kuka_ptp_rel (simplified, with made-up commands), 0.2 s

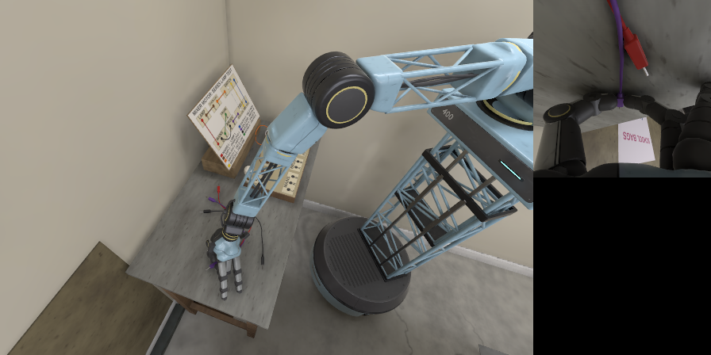R joints 5 88 3 71 -83 -10 -30, 879 15 806, 40 20 -89, -33 94 6, 8, tips 0 -19 156, 30 125 157, 0 12 159, -30 122 159. Torso joints 852. Base. Camera 820 333 1732, -20 -58 -79, -96 26 6

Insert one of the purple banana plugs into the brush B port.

PTP_REL {A1 0.05, A2 0.03, A3 0.08, A4 -0.05, A5 -0.21, A6 0.06, A7 0.14}
GRIP(0.0)
SET_thumb({thumb_x 0.0, thumb_y 2.6, thumb_z -1.6})
SET_middle({middle_x 0.0, middle_y -3.2, middle_z -1.7})
SET_ring({ring_x 0.0, ring_y -3.9, ring_z 2.3})
